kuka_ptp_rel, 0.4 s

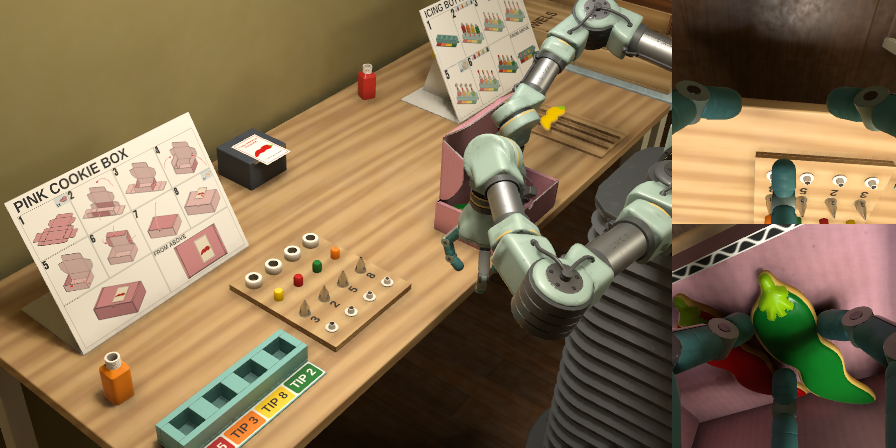R joints 105 -4 -117 96 -102 72 -142, 434 83 28, 8 0 -100, 79 61 6, 44, tips 0 -30 146, 28 16 146, -24 14 146. L joints 92 91 -77 135 -123 126 127, 279 410 140, 0 0 -100, -58 81 0, 59, tips 0 38 139, 32 -19 139, -32 -19 139. Torso joints 307. Base. Camera -294 1496 1123, 52 -62 -59, -77 -64 1

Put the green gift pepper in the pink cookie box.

R: PTP_REL {A1 -0.42, A2 -0.13, A3 -0.28, A4 -0.21, A5 -0.28, A6 -0.28, A7 0.17}
R: GRIP(29.0)
L: GRIP(59.3)
